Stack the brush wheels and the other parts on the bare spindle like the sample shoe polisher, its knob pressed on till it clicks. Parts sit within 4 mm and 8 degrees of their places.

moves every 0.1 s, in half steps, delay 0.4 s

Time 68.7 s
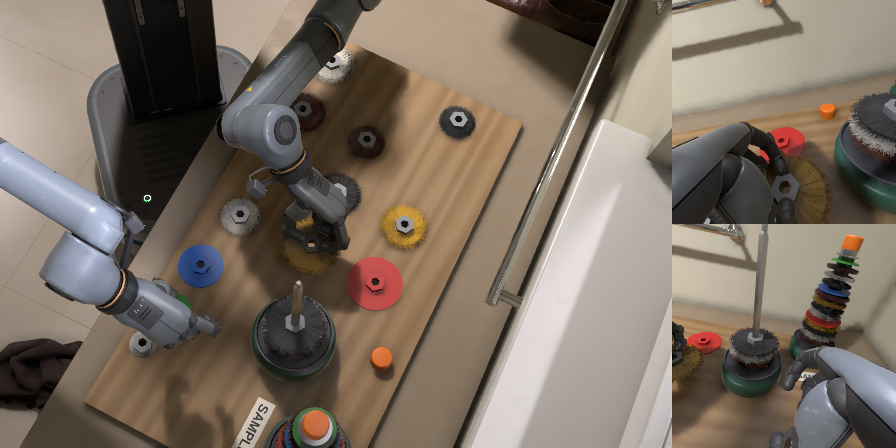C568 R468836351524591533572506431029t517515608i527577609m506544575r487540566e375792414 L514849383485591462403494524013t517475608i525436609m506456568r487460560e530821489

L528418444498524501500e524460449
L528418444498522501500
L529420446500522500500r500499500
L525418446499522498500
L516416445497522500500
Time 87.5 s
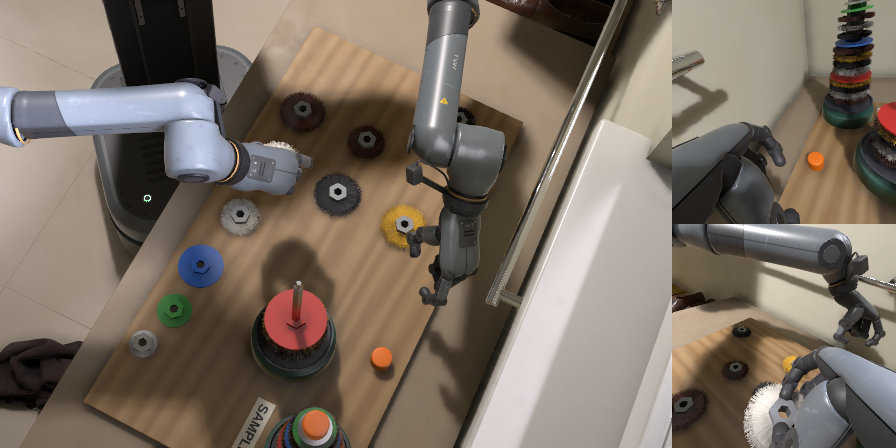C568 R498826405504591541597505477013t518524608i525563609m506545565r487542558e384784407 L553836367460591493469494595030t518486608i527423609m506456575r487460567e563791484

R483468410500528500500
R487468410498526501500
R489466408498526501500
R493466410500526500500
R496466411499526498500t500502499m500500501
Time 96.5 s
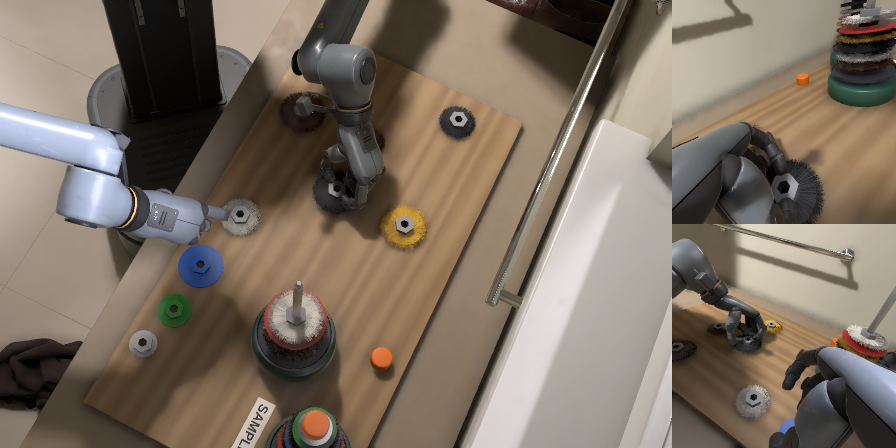C568 R466836391507591540595506470029t517515608i527578609m506544575r487540566e359776414 L524860412466591477434494575013t518475607i526436608m506456570r487460563e544811530

L509424426500498500500m500499498e517498412
L509424426500498500500r500499499e513492410
L509424426500498500500e509486408
L509426426500498500500e504482409
L511426424500496500500e503478410
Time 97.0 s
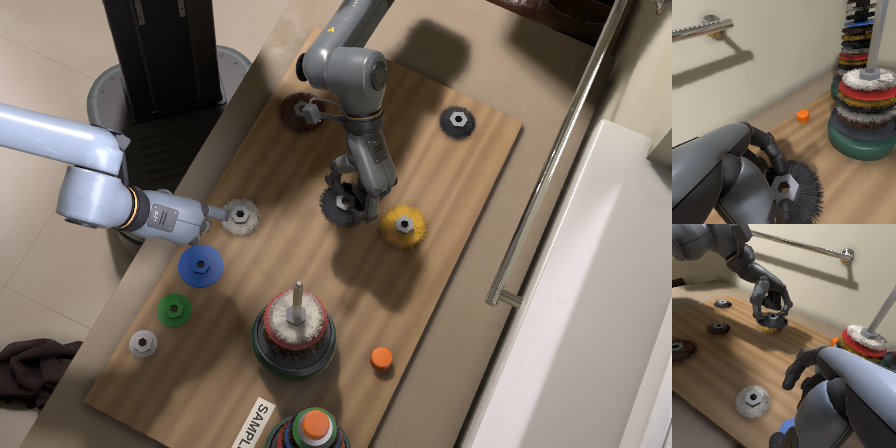C568 R466836391507591540595506470029t517515608i527578609m506544575r487540566e359776414 L526839395466591477433494574013t517476607i525437609m506456566r487459559e551810514

L514426425e501472412
L515426426e499466416
L513426428498498501500e494460419
L503426428498496501500
L489426428t501498499i500504499
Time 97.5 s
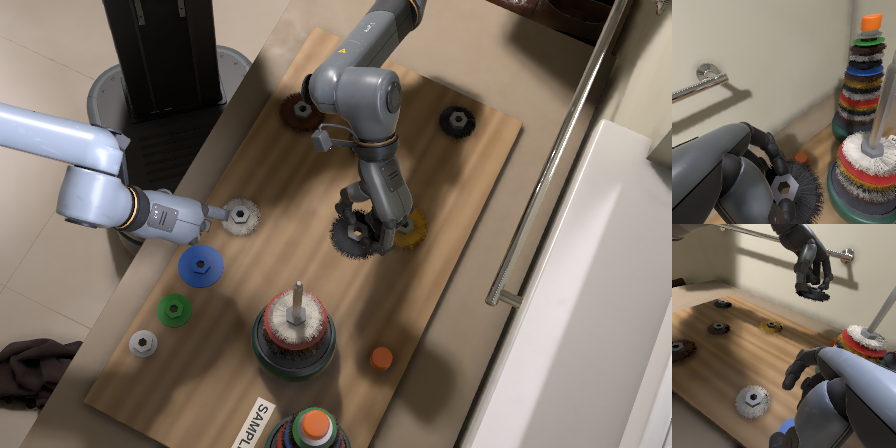C568 R466836391507591540595506470029t517515608i527578609m506544575r487540566e359776414 L529818374467591476431494572014t517476607i525437609m506455565r487458558e553805488

L467430432t501497499i500505498m500500499r500499499
L450434443t501496499i499506498
L446448465t501497499i500505498m500500498
L454462485t501499499i500504498m500500499
L474480495m500500501
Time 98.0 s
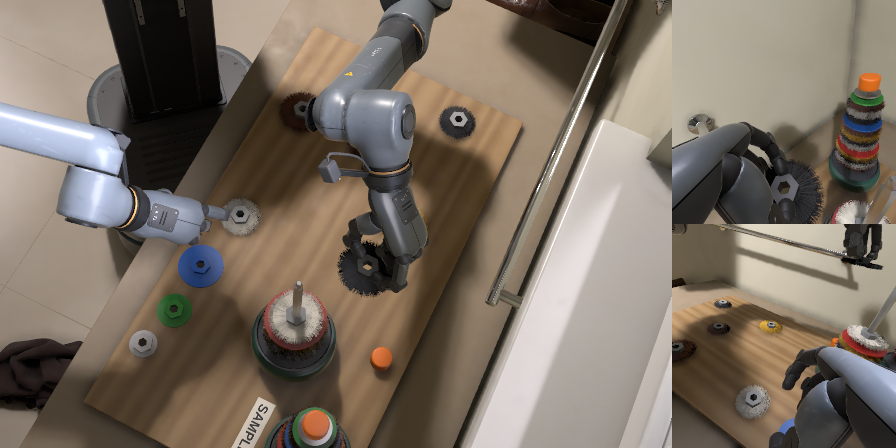C568 R466836391507591540595506470029t517515608i527578609m506544575r487540566e359776414 L530798354467591476430494571014t517476607i525436609m506455565r487458558e550794465

Lt500500499r500500501
hold
hold
L487500502
L472502503
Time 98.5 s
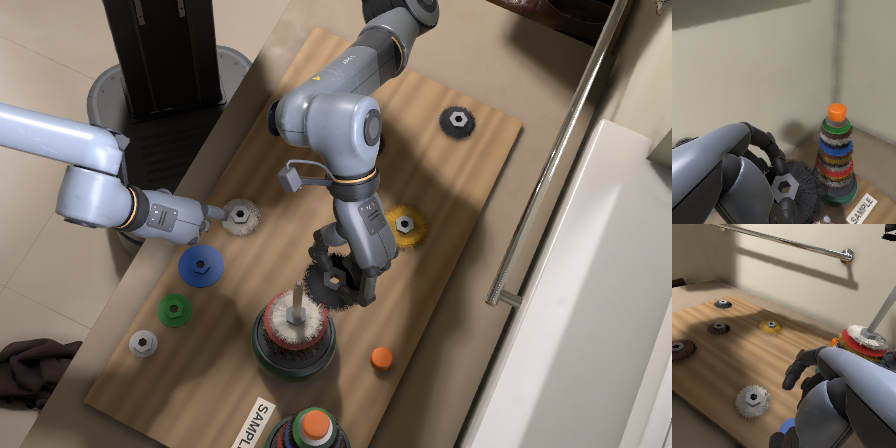C568 R465836391507591540595506470029t517515608i527578609m506544575r487540566e359776414 L519788347467591475430494571013t518475608i525436609m506455564r486457557e543787452

L458504504
L452506503
L463508500
L476508501
L490514500
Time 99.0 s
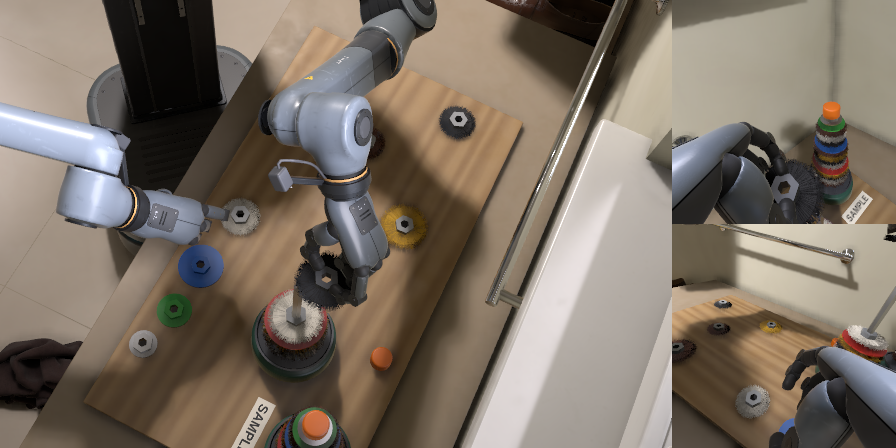C568 R466836391507591540595506470029t517515608i527578609m506544575r487540566e359776414 L515788347467591475430494571014t518476608i525436609m506455565r487457558e542787452

L498520501e505504506
L500522500
L500522500
L500528500
L500536500
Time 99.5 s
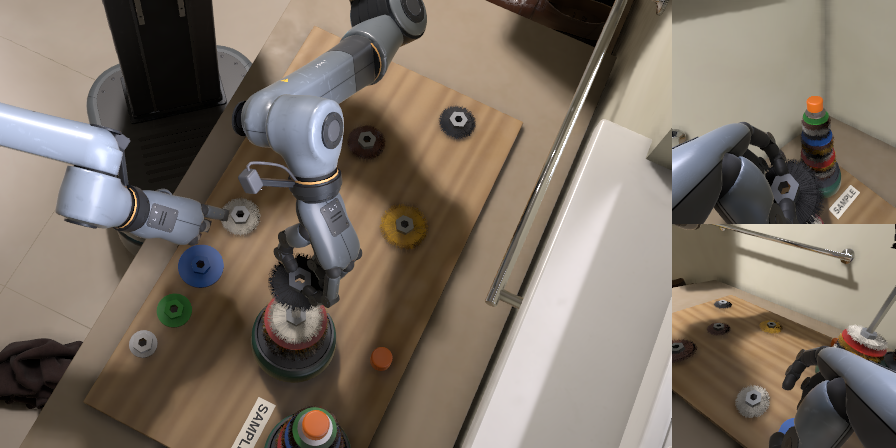C568 R466836391507591540595506470029t517515608i527578609m506544575r487540566e359776414 L508792347467591475430494571014t518476608i525436609m506455565r487457558e539789450

L503562500t501498499
L503588500
L502600499t500498499
L502596499e498528524
L502576499
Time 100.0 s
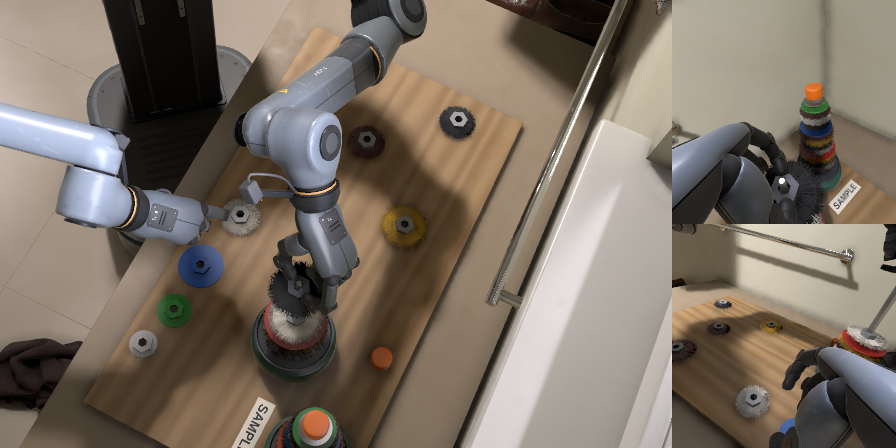C568 R465836391507591540595506470029t517515608i527578609m506544575r487540566e359776414 L507800347467591475430494571014t518476608i525437609m506455565r487457558e540792453

L502552499
L502528499i500504499
Lr500500499
hold
Lt500497498m500500499
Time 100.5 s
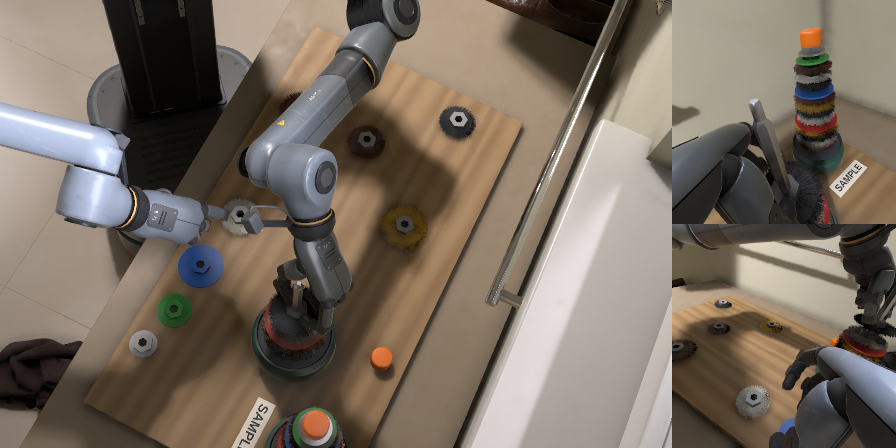C568 R466836391507591540595506470029t517515608i527578609m506544575r487540566e359776414 L507824348467591475430494571013t518476608i525437609m506455565r487457558e539800459

Lt500498499
L502502499t500499500i500501500m500500499
Lt500501500i500499500m500500501
L502504499t500502500m500500501
Lt500503500i500498500
Lt500503500i500497500
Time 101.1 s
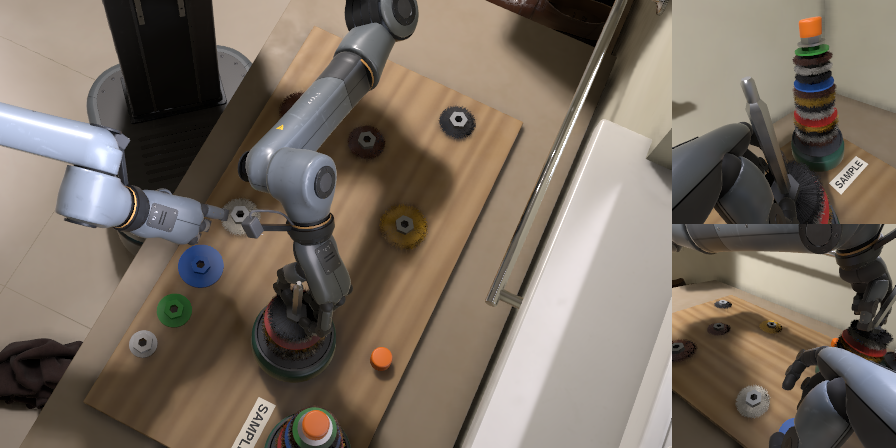C568 R465836391507591540595506470029t517515608i527578609m506544575r487540566e359776414 L507826347467591475430494571013t518476608i525437609m506455564r486457557e538801460

L504500502t500506500i501492500m500500501r500501502
L518492514t499512503i501485500m500501505r500501505
L536484531t499512503i502484499m500500506r500502506
L552484553t500504501i501492499m500500506r500501506
L566494571500498500500t500497498i500499500m500500505r500501505
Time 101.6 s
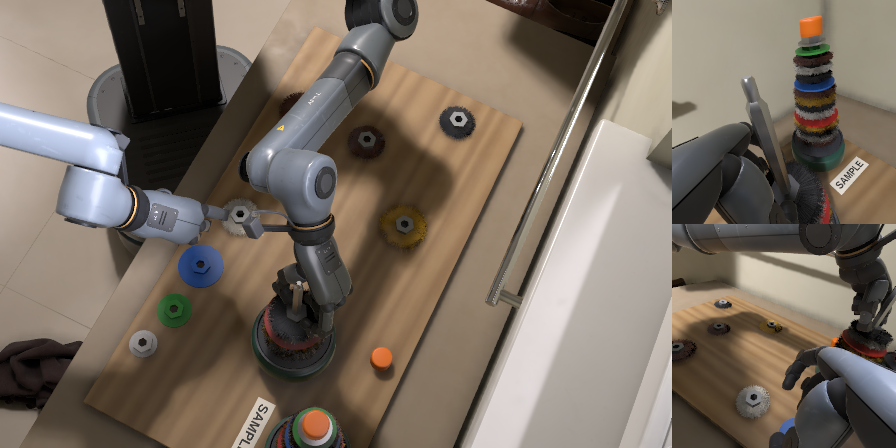C568 R466836391507591540595506470029t517515608i527578609m506544575r487540566e359776414 L508826347467591475430494571018t518479607i526434609m506455565r486457557e538801460

L569508576i500503501e550508580
L566522575502498499500
L561538572502496499500i500502500m500500501
L557550570500496500500
L554556569
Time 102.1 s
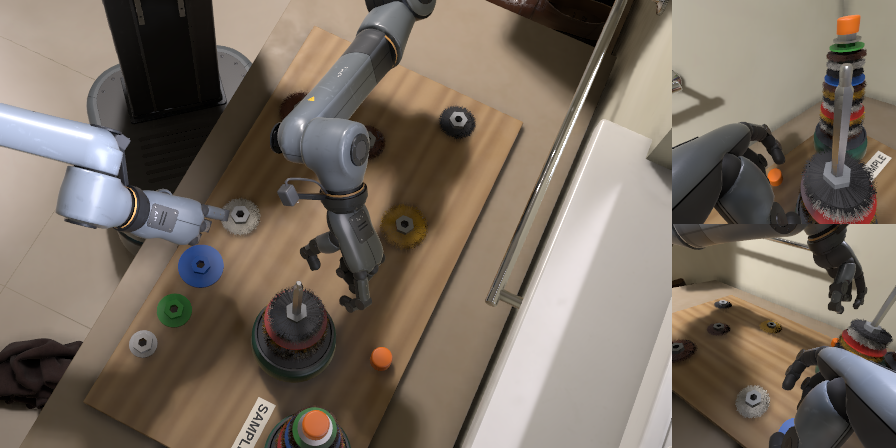C568 R466836391507591540595506470029t517515608i527578609m506544575r487540566e359776414 L521824360467591474429494570032t518487609i527420609m506456573r487460565e546803471

L554556569500498500500
L556558568500496500500e514494582
L555562566500496500500
L551566562500496500500
L545570554
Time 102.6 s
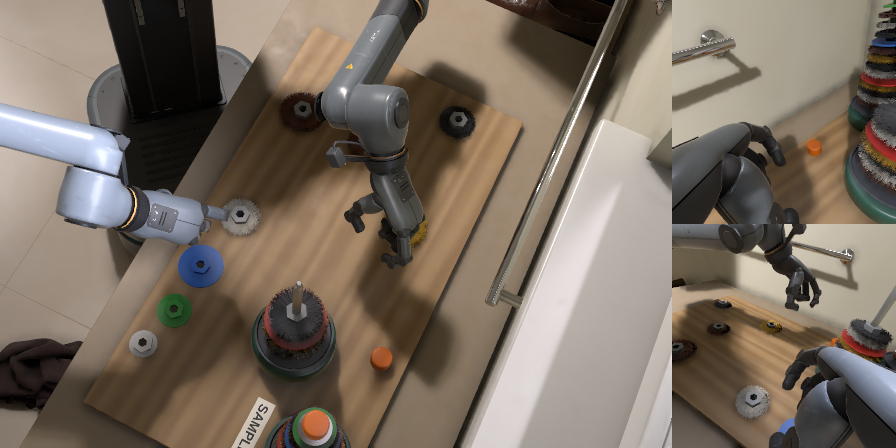C568 R466836391507591540595506470029t517515608i527578609m506544575r487540566e359776414 L537836380468591474428495569029t517485608i527423609m506456575r487460566e554806495

L530566537502498499500
L516556521
L506532508
hold
hold
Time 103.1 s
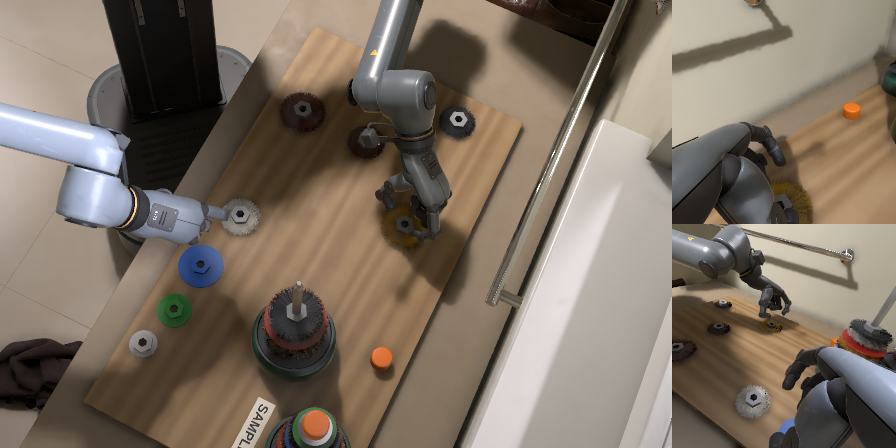C568 R466836391507591540595506470029t517515608i527578609m506544575r487540566e359776414 L551854397469591473426494567029t517485608i527423609m506456575r487460566e555805516

hold
L500514500t500494500i500506500
L500528500500502500500t500489500i499511500
L498522501t500488500i499512500
Lt500491500i499512500
L501504502t500494500i500501500
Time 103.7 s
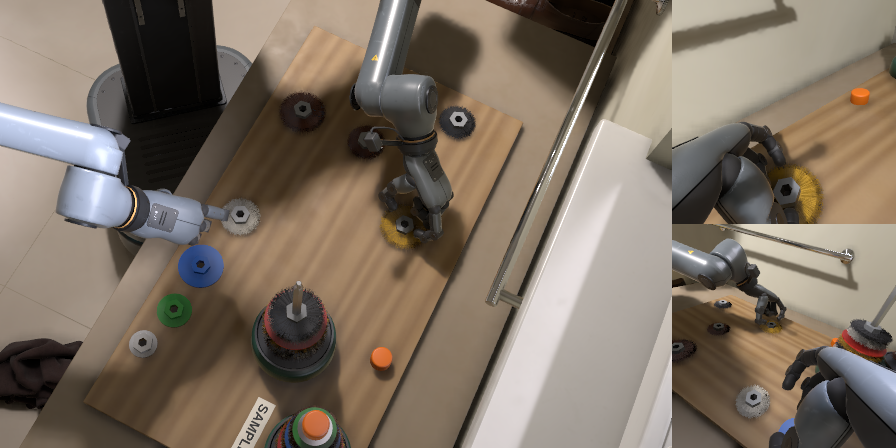C568 R466836391507591540595506470029t517515608i527578609m506544575r487540566e359776414 L552860398469591473425494566029t517485608i527423609m506456575r487460566e553806518

Lt500501500i500501499
Lt500505499i500503498m500500499r500500499
Lt500503499i500508497m500500497r500500497
Lt500499499i499509497
L498498501m500500497r500500497
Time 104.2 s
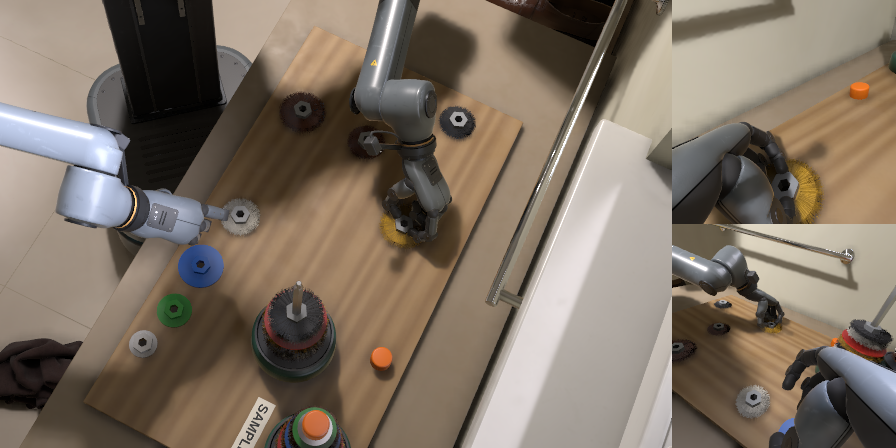C568 R466836391507591540595506470029t517515608i527578609m506544575r487540566e359776414 L552863398469591473426495567012t518474608i526434610m506456575r487460566e552807518

L497480500t500494499i499508498m500500497r500500497e510490500
L494454492m500500497e516482495
L491430474t500498499i499506498m500500497r500500497e520482480
L484418459500502500500t500499499i499505498m500500497r500500497
L480416447m500500497r500499498
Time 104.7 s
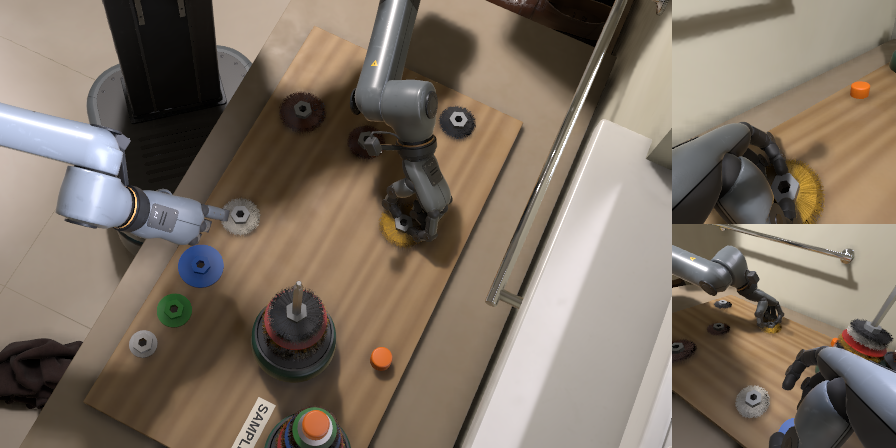C568 R466836391507591540595506470029t517515608i527578609m506544575r487540566e359776414 L552863398469591474426494567013t518475607i525436609m506456572r487460563e552807518

L477418440500502500500
L476422438t501499499r500498499
L477422440500502500500
L477422440
L474422439500502500500e502478423
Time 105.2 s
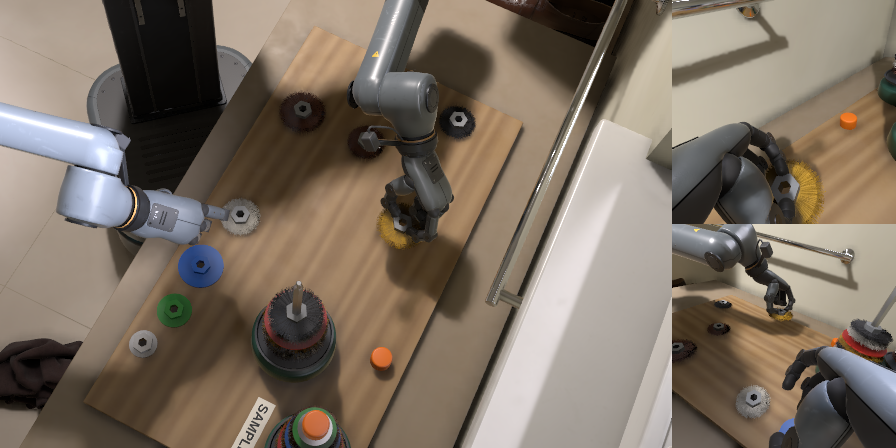C568 R466836391507591540595506470029t517515608i527578609m506544575r487540566e359776414 L549845390469591474426495567013t517475608i525436610m506456567r487460559e557803510

L476424438500502500500e501474422
L480424437
L479422438498502501500
L474422439
L464426442500502500500
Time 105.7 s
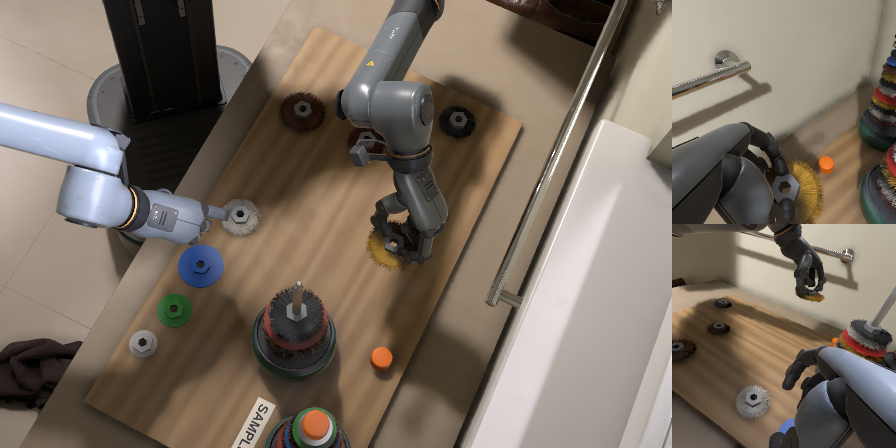C568 R466836391507591540595506470029t517515608i527578609m506544575r487540566e359776414 L542824373469591474427494569013t518475608i525436610m506456566r487458558e558800489

L452430446500502500500
L441436454500502500500
L434440462500502500500
L441452474
L454466489
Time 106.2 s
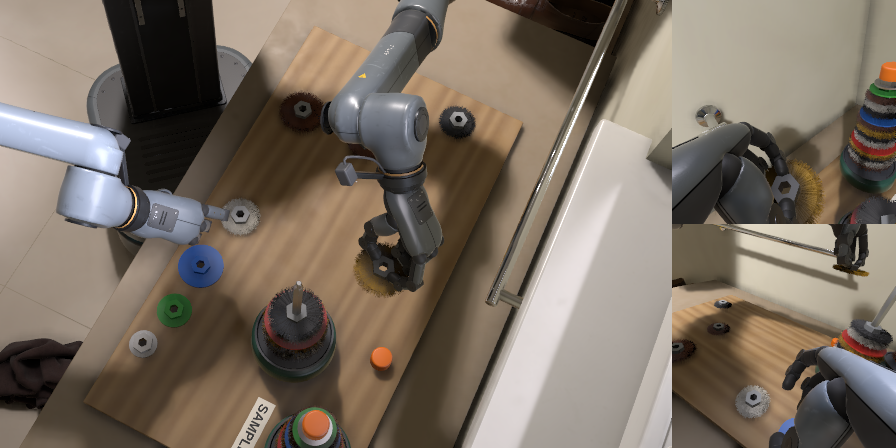C568 R466836391507591540595506470029t517515608i527578609m506544575r487540566e359776414 L535803356468591475429494570013t518475608i525437610m506456566r487458558e555792468

L475482496e494488489
L493494500
L501500502500502500500
hold
hold
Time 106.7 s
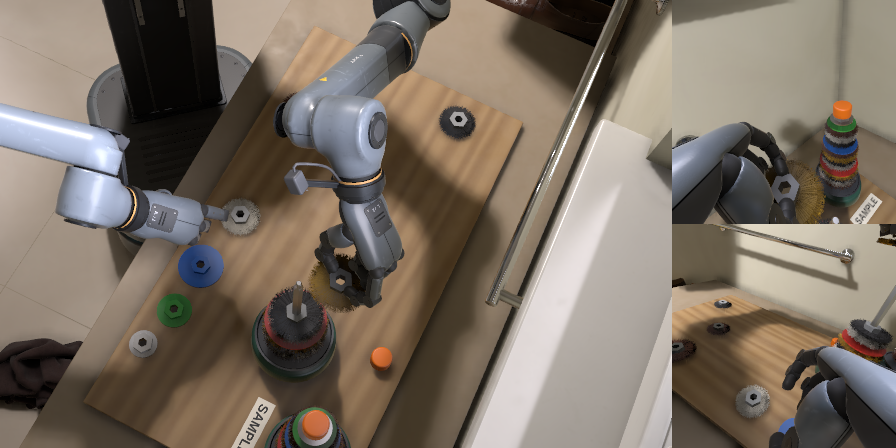C568 R465836390507591540595506470029t517515608i527578609m506544575r487540566e359776414 L520789347468591475429494571013t518475608i525437610m506456566r487458558e547785453

L488500501
L474502502
L458504501500498500500
L451504502
L461506502
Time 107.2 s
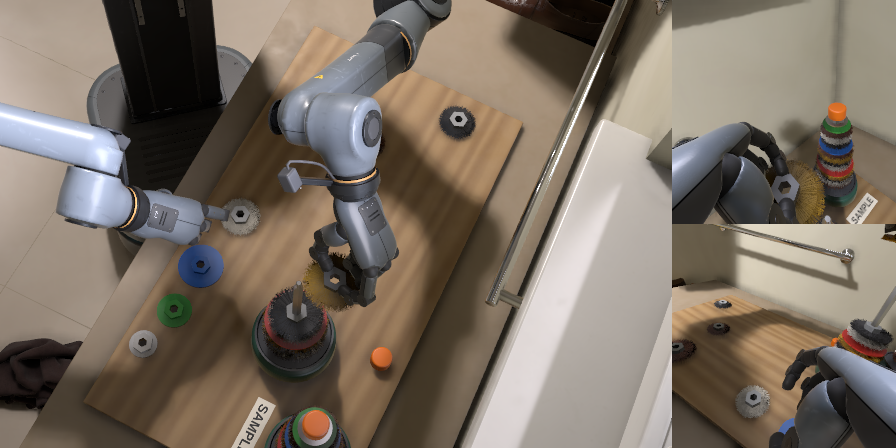C568 R466836391507591540595506470029t517515608i527578609m506544575r487540566e359776414 L519788347468591475430494571013t518475608i525437610m506456566r487458558e547784453

L477508502
L491512502
L498518501
L500522500
L500522500
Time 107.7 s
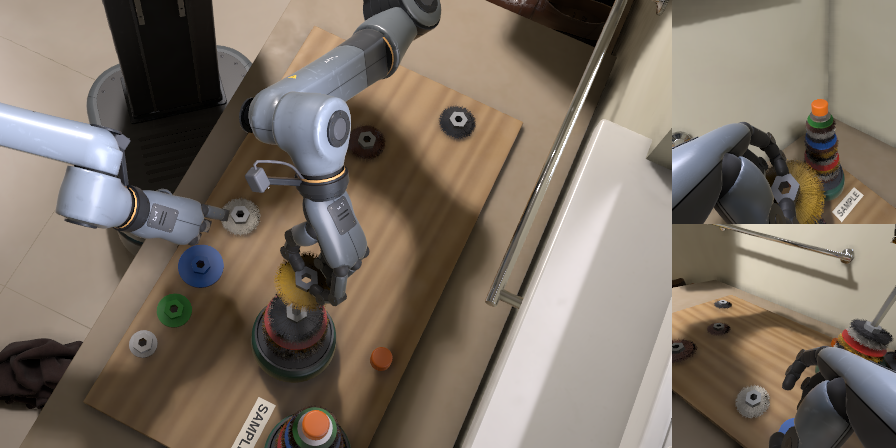C568 R465836390507591540595506470029t517515608i527578609m506544575r487540566e359776414 L509789347468591475429494571013t518475608i525437610m506456566r487458558e543785450

L500524500
L500528500
L500552500
L502578499e501528522
L502588499e501530524
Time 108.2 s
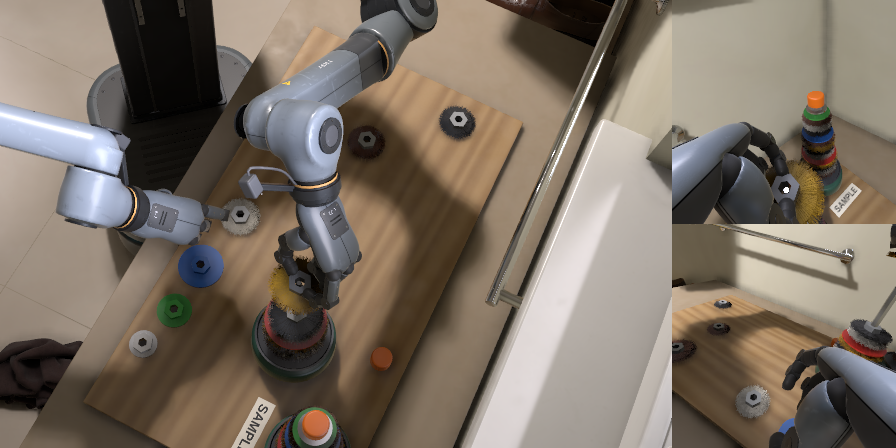C568 R466836391507591540595506470029t517515608i527578609m506544575r487540566e359776414 L508794347468591475429494571013t518475608i525437610m506456566r487458558e543787451

L502586499e500528523
L502570499
L502548499t500498499
L502524499
Li499505497
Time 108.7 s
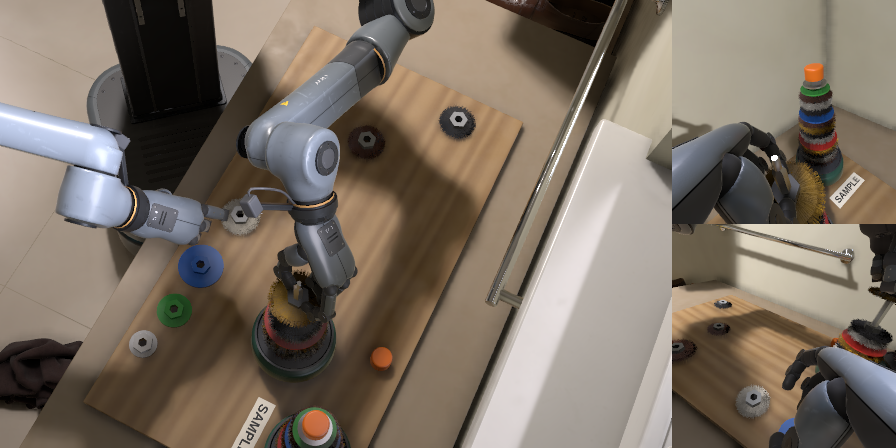C568 R466836391507591540595506470029t517515608i527578609m506544575r487540566e359776414 L508810347468591475430494571013t518476608i525437610m506456566r487458558e542793456

Lt501496498i500506497m500499499r500500499
L502500499i500507497m500499498
R502502503 Li500505497
R514508519 L502502499t500499499i500502499m500501500
R529514538500498500500 L502504499t500501500i500499500m500501502r500500501
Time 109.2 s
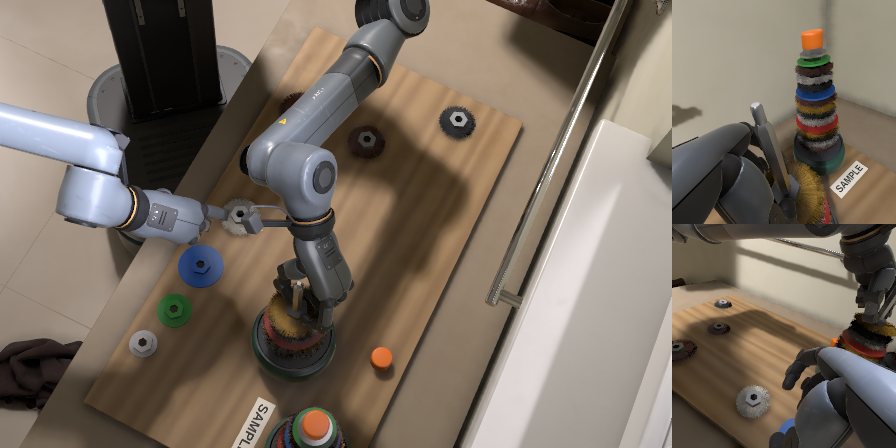C568 R466835391507591540595506470029t517515608i527578609m506544575r487540566e359776414 L507822348467591475430494571013t518476608i525437609m506456566r487458558e542797458

R544518559500494500500 Lt500502500i500499500
R556518575500490500500 Lt500503500i500498500m500500501
R561518582500488500500 Lt500503500i500498500
R561518582500486500500 L504500502t500506500i501493500m500500501r500501501
R560518583500486500500 L515492514500496500500t499512503i501488500m500500505r500501504
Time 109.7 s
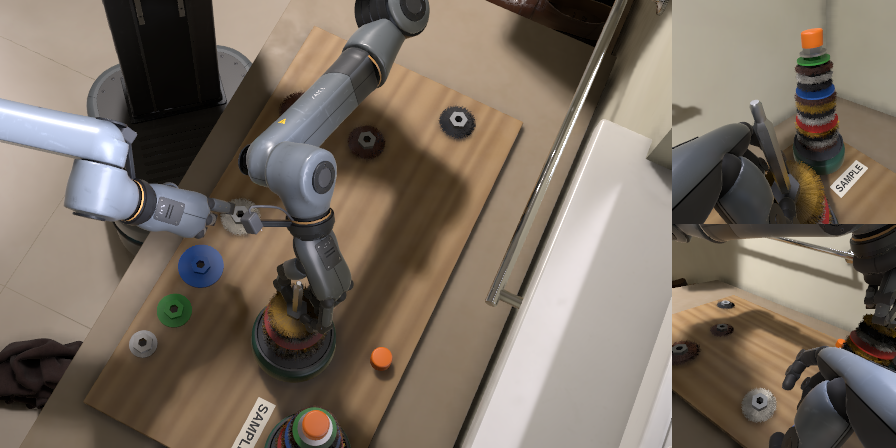C568 R468837395507591540595506470029t517515608i527578609m506544575r487540566e360778414 L507822348467591475430494571013t518476608i525436610m506456565r487458557e542797459

R561518584500486500500 L530482527500494500500t499513503i501488500m500500506r500501505
R561518584499486498500e559528496 L548480547500488500500t500505501i501493499m500500506r500501506
R560518583499484498500 L561484562500480500500t500497498m500500504r500501505
R558522581500484500500 L566492568500474500500m500500503
R557528580500486500500 L569496568500472500500e532510559
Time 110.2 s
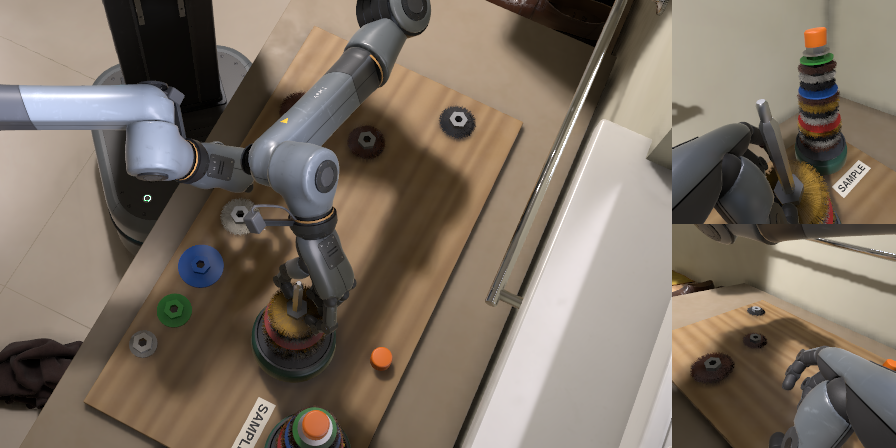C568 R485842417502591541598506482029t517515608i527578609m506544575r487540566e372787412 L509822349468591475429494570024t518483609i526429610m506456567r487458559e543797460

R555536576500488500500 L569500566500472500500e530506557
R550544570499488498500 L571500564500472500500e525506556
R534548549499492498500 L571502564502472499500e522504556
R518546527500496500500 L568502561503474500500
R506528511 L557500550500484500500
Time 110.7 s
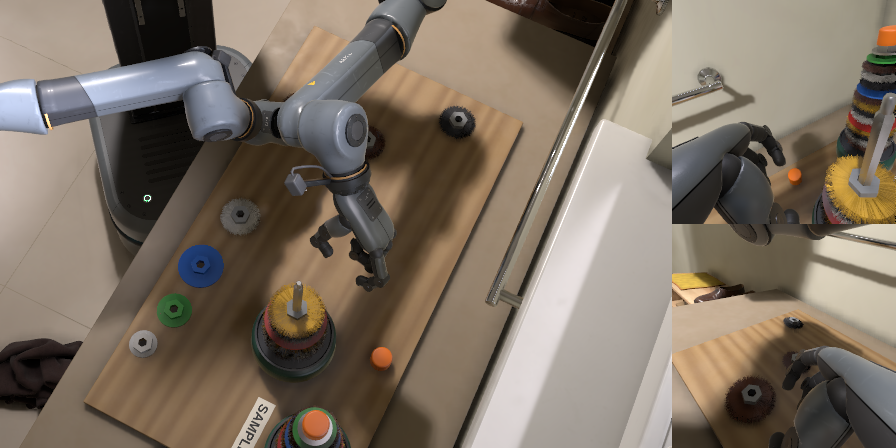C568 R501848440496591541600506496029t517515608i527578609m506544575r487540566e390795413 L526818364473591468416494555030t517485608i527422609m506456574r487460566e551800474

R501508502 L540498537500492500500
L522498519
L506500505
L500500500502500499500
hold
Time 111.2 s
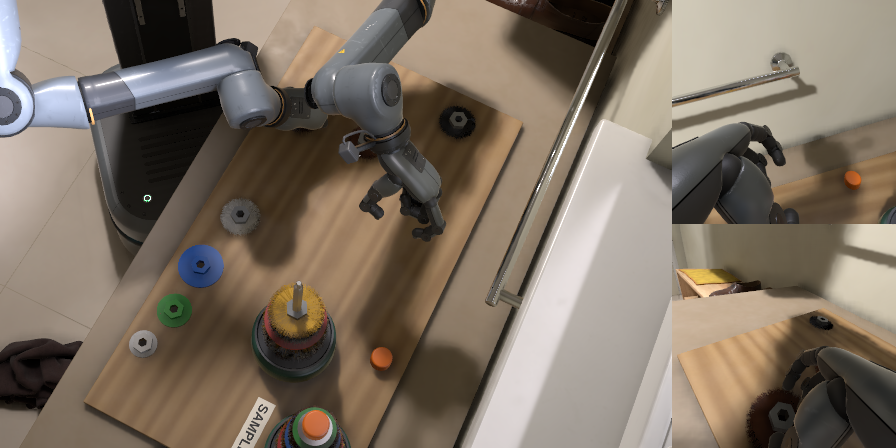C568 R509859451493591540600506503029t517515608i527578609m506544575r487540566e400801417 L544818381481591463406494534030t517485608i527422609m506456575r487460566e557801489

R500502500t500503500i500497500
R500514500t500508500i499492500
R497524500500504500500t500512500i499488500
R497520500t500511500i499488500
R499508498i499488500 L499500498
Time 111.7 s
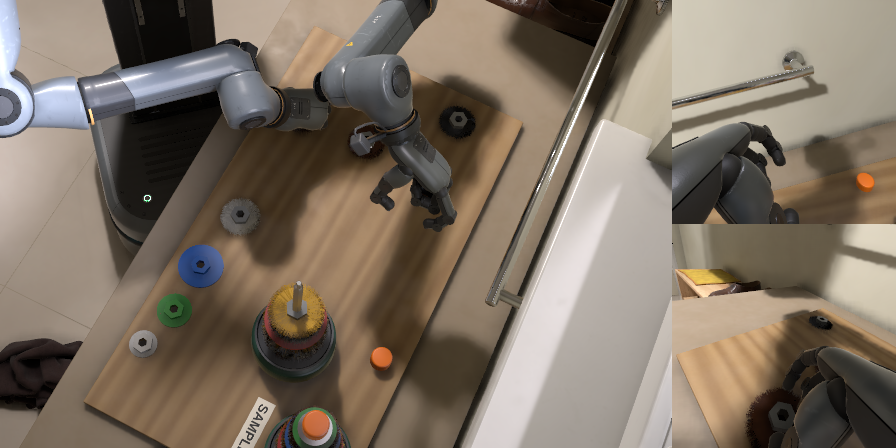C568 R509859451493591540600506503029t517515608i527578609m506544575r487540566e400801417 L547818383482591463406494533030t517485608i527422609m506456575r487460566e558801492

Rt500505500i500501500
R499504498500500500500t500494499i500499499
Rt501497499i500496497m500500498r500500498
Rt500499498i499492496m500500497r500500497
Rt500503499
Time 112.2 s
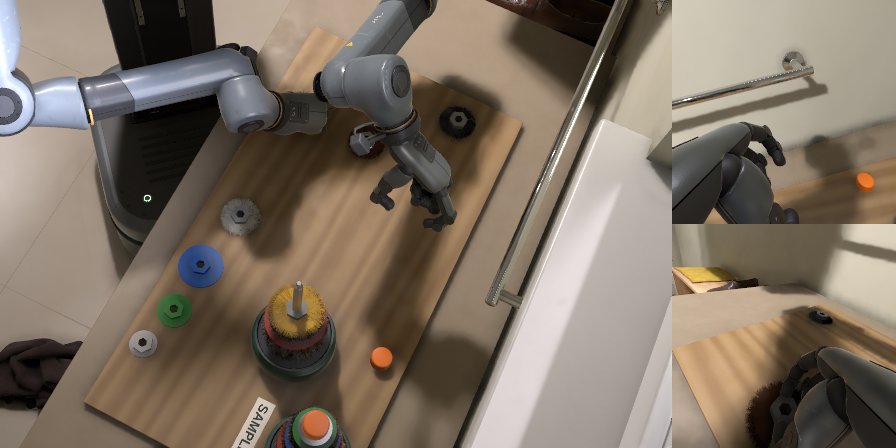C568 R509863451494591541600506501012t517526608i526566610m506544575r487540566e400803418 L547818383482591464406494533030t517485608i527422609m506456575r487460566e558801492

R499498498t500506499i499492498m500500497r500500497
R497478492500502500500m500500497r500500497
R493456480500506500500t500504499m500500497
R488442457500512500500t500501499i499495498m500500497r500500497
R482436433502518499500t501500499m500500497
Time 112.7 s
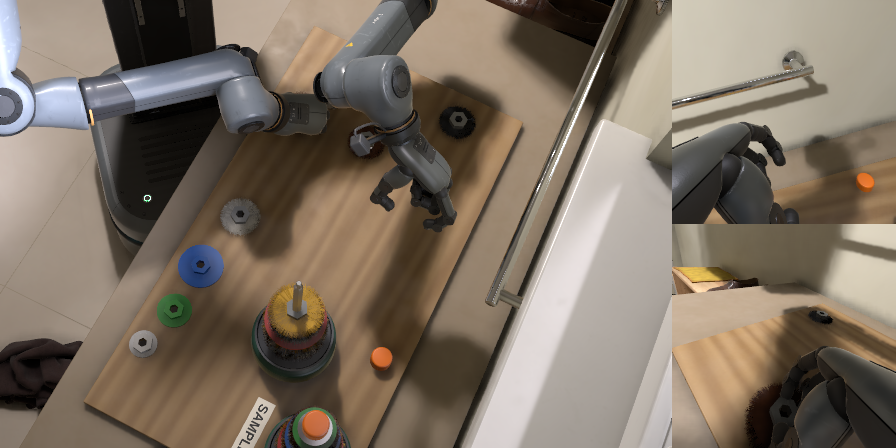C568 R509863451494591541600506501013t518524607i526564608m506544572r487540564e400803418 L547818383482591464406494533030t517485608i527422609m506456575r487460566e558801492

R478442421502522499500m500500497r500501498
R476450415500524500500
R476456411500526500500t500501499i500496498r500501499
R477458410500526500500r500501499
R478458411500526500500
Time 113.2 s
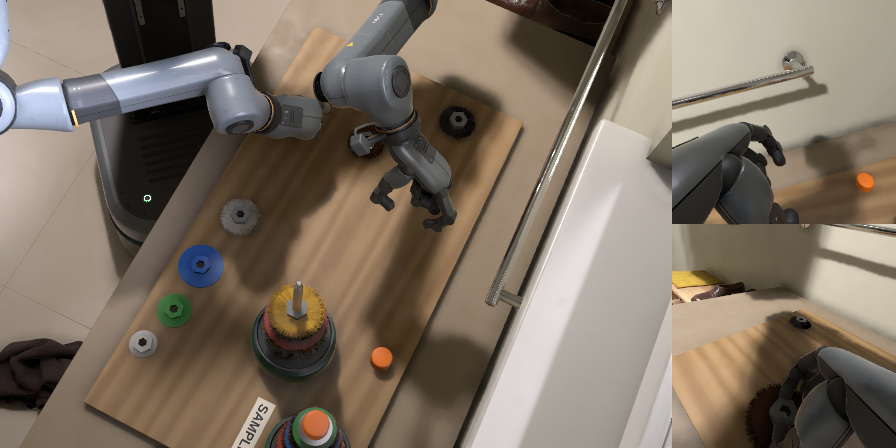C568 R506852442498591541600506492013t517525608i525564609m506544568r487540560e394799415 L547818383482591463406494533030t517485608i527422609m506456575r487460566e558801492

R477458410500524500500e472470489
R476460411500524500500e473468488
R476458411500526500500
R474458412500528500500
R473458410498528501500
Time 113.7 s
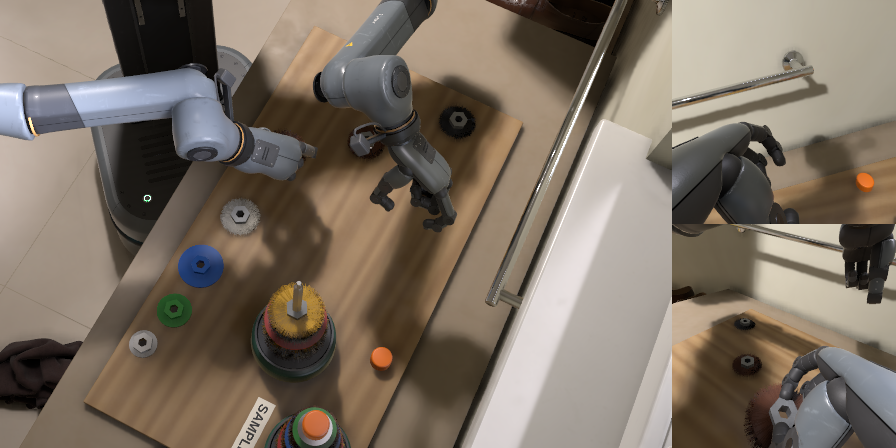C568 R500839417508591540595506468013t517524607i525563609m506544566r487542558e383792412 L547818383482591463406494533030t517485608i527422609m506456575r487460566e558801492

R473460410500526500500
R476460411500526500500
R480460410500524500500
R484458409500522500500
R490460410500522500500
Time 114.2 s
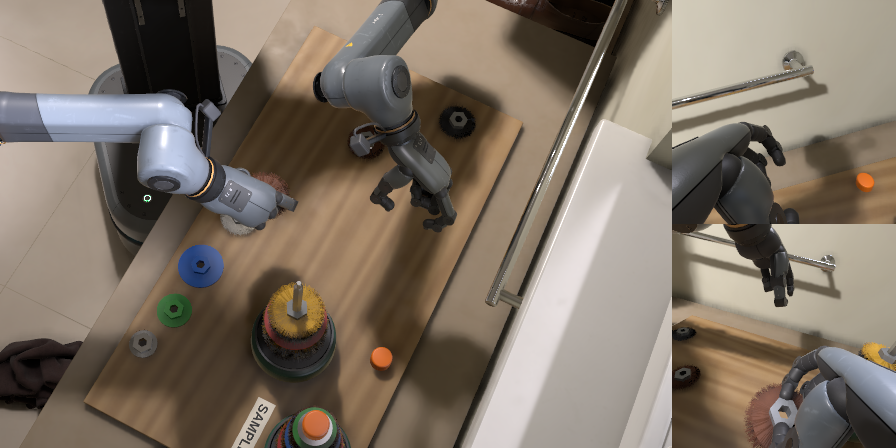C568 R494828392518591537584506445013t517524607i525563609m506544566r487542558e377785409 L547818383482591464406494533030t517485608i527422609m506456575r487460566e558801492

R494460409498522501500
R499460408497520500500e528470481
R502458406499520498500t501502499
R507456410500520500500t501503499i500495498m500501499
R512454413498522501500i500494498m500501498r500501499
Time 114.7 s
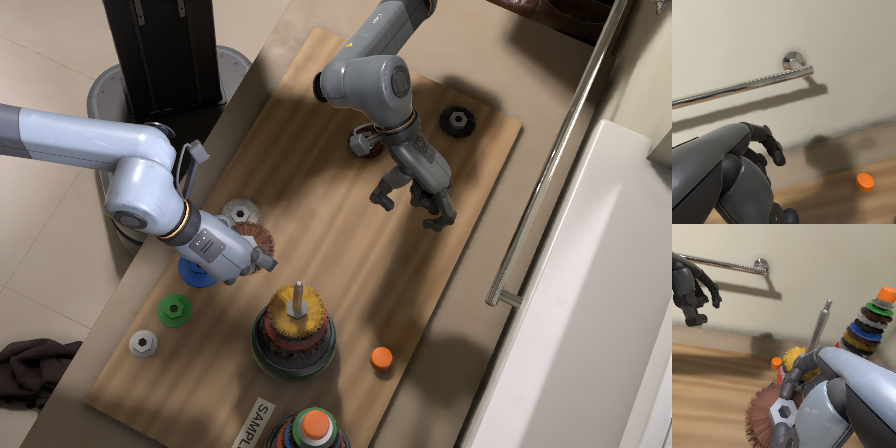C568 R489817367526591533569506428013t517524607i525563609m506544566r487542558e378779407 L547818383482591463406494533030t517485608i527422609m506456575r487460566e558801492

R521448422498524501500t501504498
R531444434497524500500i499492496
R542444466497522500500t500505498i499491496m500500499r500500499
R549446496500520500500
R544454519498514501500
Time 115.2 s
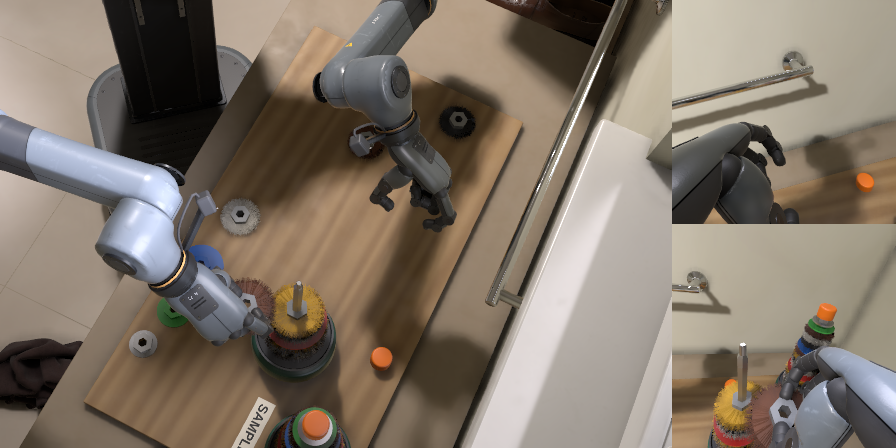C568 R490805341531591527554506416013t518525608i525564609m506545565r487542558e389771401 L547818383482591464406494533030t517485608i527422609m506456575r487460566e558801492

R530466530497508500500t501502498i500493496
R514482522t501501499i499494497
R503494508t501502498
Rt501501498
Rt501500499i500495498m500500501
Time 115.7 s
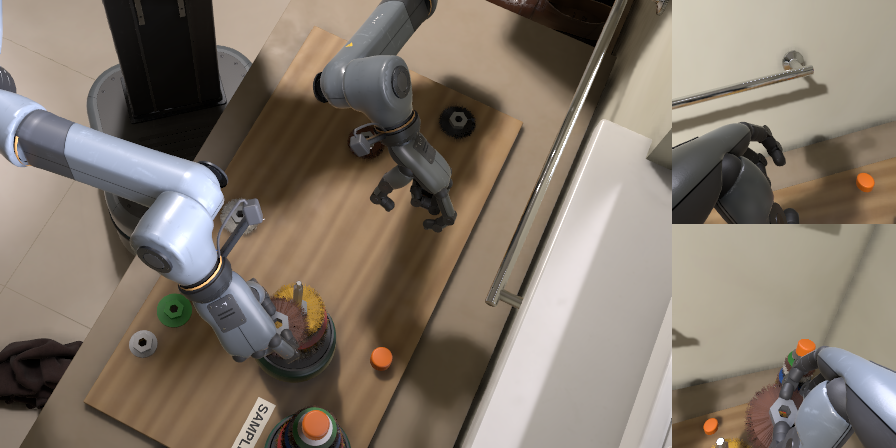C568 R501791333535591520537506407012t517525608i525564610m506545564r486543557e403763399 L547818383482591464406494533030t517485608i527422609m506456575r487460566e558801492

Rr500500501
Rm500499502
Rt500501499r500499502
R500500503
hold
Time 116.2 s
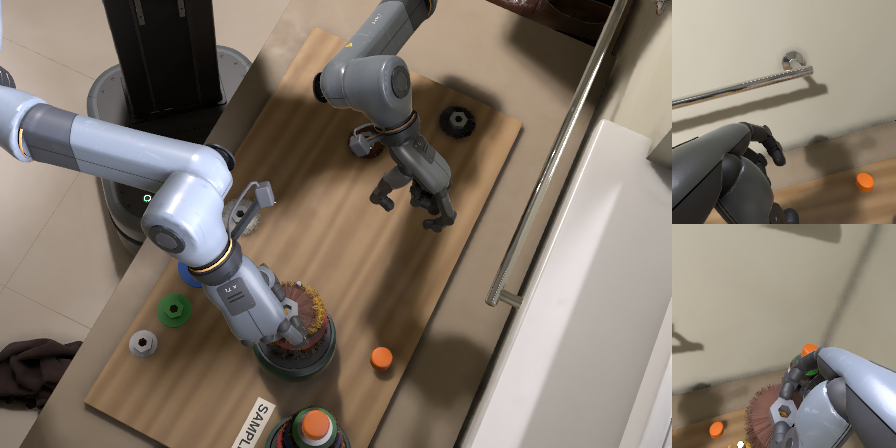C568 R503789336536591519536505407013t518525607i525564609m506545564r486543556e403763399 L547818383482591464406494533030t517485608i527422609m506456575r487460566e558801492

R500498500
hold
hold
R505500514
R510502527e490498500
R513504538
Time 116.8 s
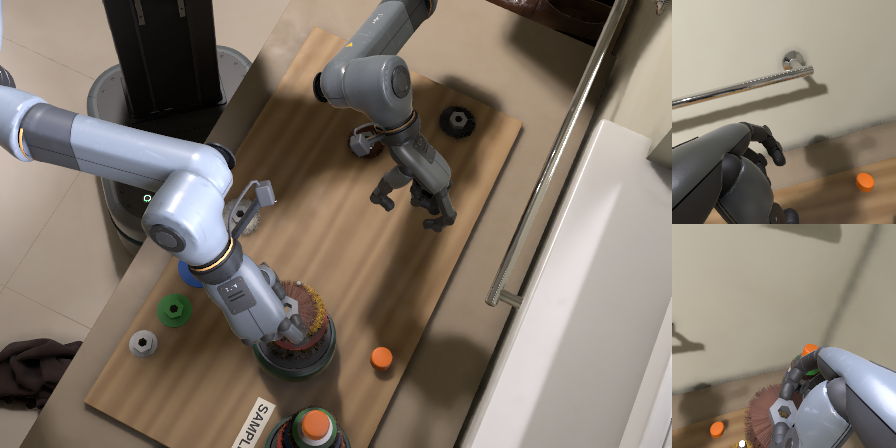C568 R503789336536591519536505407013t518524608i525563609m506544565r487542558e403763399 L547818383482591464406494533030t517485608i527422609m506456575r487460566e558801492

R515504544500498500500
R514508535
R508508521
R504512509
R501516504
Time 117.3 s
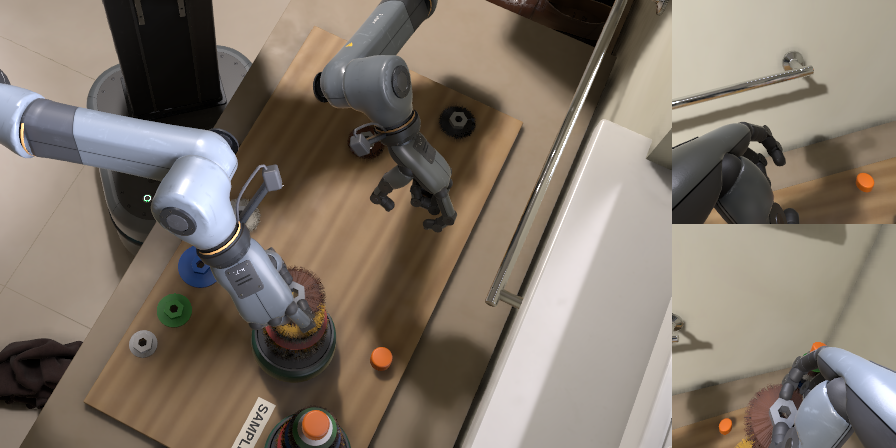C568 R506789343536591519536505407013t518524608i525563609m506544565r487542558e401763399 L547818383482591464406494533030t517485608i527422609m506456575r487460566e558801492

R500518500
R500520500
R500522500
R500524500
R499542498
